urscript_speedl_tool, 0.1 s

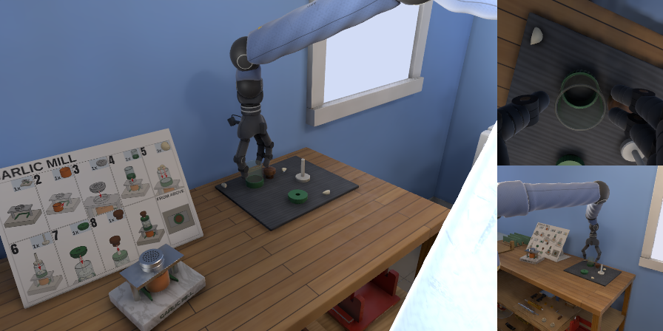R -8 505 994, 0 100 0, 59 -1 80, 73, tips 0 -49 177, 15 47 178, -15 47 178. Base. Camera 583, -2 45 89, 100 5 0

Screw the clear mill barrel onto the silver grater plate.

speedl(in_tool([0.000, 0.000, 0.000, 0.00, 0.00, 0.00]), a=5)
rq_move(148)
set_thumb([0.000, 0.024, 0.000])
set_index([0.000, -0.026, 0.000])
set_middle([0.000, -0.026, 0.000])
set_base([0.000, 0.000, 0.00])
